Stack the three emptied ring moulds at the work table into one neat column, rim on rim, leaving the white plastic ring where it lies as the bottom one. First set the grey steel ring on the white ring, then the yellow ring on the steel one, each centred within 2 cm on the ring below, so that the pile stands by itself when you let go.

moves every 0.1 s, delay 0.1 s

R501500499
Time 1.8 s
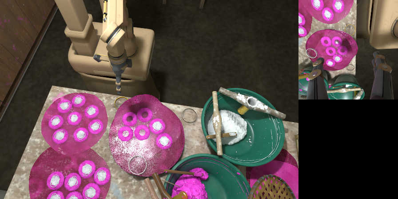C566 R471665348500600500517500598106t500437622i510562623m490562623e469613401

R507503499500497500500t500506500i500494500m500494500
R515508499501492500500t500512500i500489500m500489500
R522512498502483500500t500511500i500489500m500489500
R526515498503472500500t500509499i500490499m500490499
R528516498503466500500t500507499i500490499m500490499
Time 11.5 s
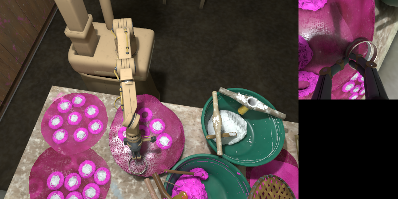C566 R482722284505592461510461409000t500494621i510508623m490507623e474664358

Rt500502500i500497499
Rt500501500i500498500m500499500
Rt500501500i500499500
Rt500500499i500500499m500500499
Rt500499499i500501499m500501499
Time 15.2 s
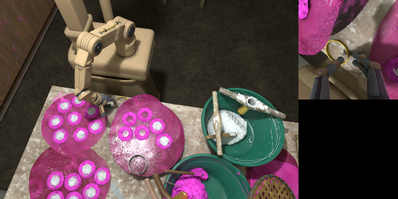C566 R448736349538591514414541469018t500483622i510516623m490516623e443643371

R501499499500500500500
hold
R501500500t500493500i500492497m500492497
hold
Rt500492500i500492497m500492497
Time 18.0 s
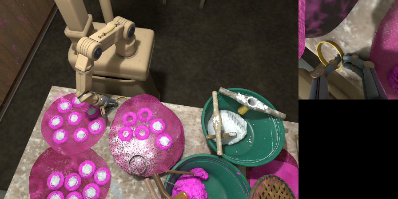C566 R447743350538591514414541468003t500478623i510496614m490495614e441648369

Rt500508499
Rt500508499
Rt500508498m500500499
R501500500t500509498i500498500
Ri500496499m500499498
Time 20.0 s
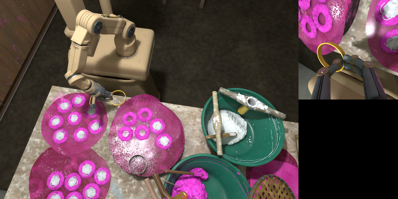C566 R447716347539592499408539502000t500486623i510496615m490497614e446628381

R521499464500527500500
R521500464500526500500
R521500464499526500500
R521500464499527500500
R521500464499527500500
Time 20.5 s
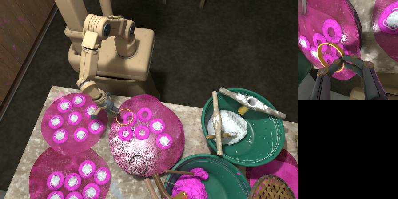C566 R458715328534592481420539546000t500486623i510496615m490497614e453629377

R521500464499527500500
R521500464499527500500
R522500463499527500500
R522500463499527500500
R522500463499527500500
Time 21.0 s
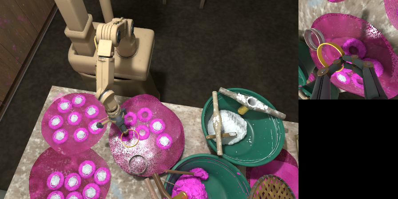C566 R469715308520592467453539579000t500486623i510496615m490496614e463634370

R522501464499526500500
R521502466499520500500
R518503469499514500500
R513504477499508500500
R508504486
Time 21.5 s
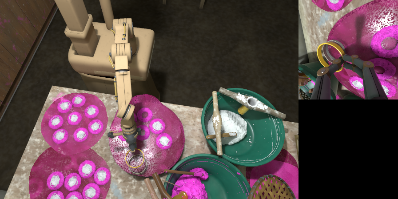C566 R479716289505592462488538592000t500486623i510496615m490496614e472649362

R505502492
R503501496
hold
hold
hold
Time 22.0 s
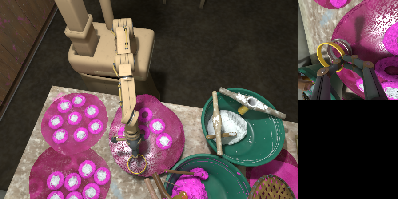C566 R482717285504592461491539592000t500486623i510496615m490496614e474658359

R502504500501500501500
R502508501502500503500
R502509501
R501508501501500501500
R501505501
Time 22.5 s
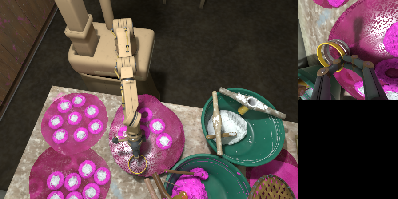C566 R482721285502593463490537592000t500486623i510496615m490496614e475662359

R501503500
hold
Ri500499499m500499501
Ri500499498m500497500
Ri500499498m500496500
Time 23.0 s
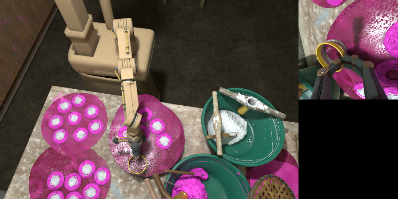C566 R482722285501593463490537592000t500486623i510496615m490497614e475664358

Rm500496500
Rt500494499i500502502m500499501
Rt500495499i500503502m500502502
Ri500503503m500505503
Rt500493500
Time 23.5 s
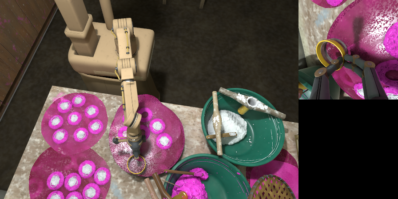C566 R482722285502593463490537592002t500482622i510499616m490497617e475664358

Rt500492500i500500501m500502501
Rt500492500
Rt500492500m500499499
Rt500494500
hold
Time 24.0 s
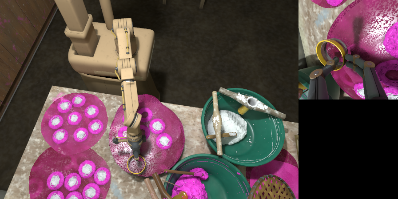C566 R482722285501593463490537592013t500472622i510500618m490500618e475664358

hold
hold
R500492501
R500482503
R500473509
R500466517
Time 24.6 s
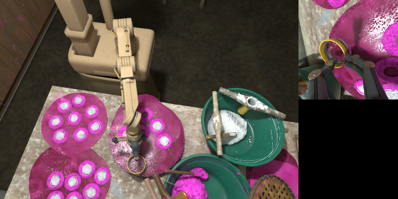C566 R482718285501593463490537592016t500469622i510500618m490499618e475660359

R498463527
R497463535
R497466537
R497470535
R498477529
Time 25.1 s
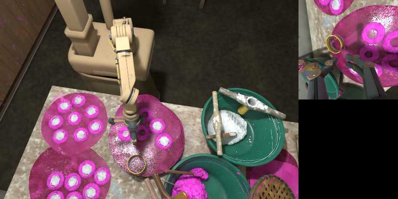C566 R480698300502593462490538592016t500469622i510499618m490499618e473631373

R499484521
R500492511
R500498503
hold
R501500499
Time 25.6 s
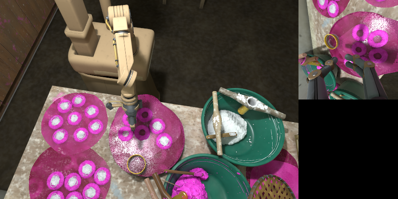C566 R479691310502593463490537592016t500469622i510499618m490499618e472623382

hold
hold
hold
hold
hold
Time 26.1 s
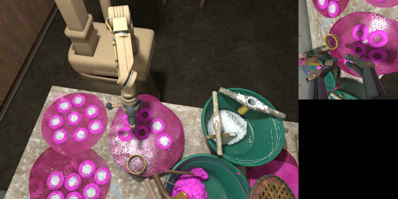C566 R479691310501593463489537592016t500469622i510499618m490499618e472623382

hold
hold
hold
hold
hold
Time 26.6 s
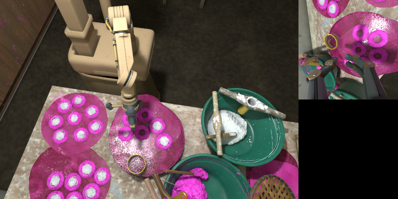C566 R479691310501593463490537592016t500469622i510499618m490499618e472623381

done
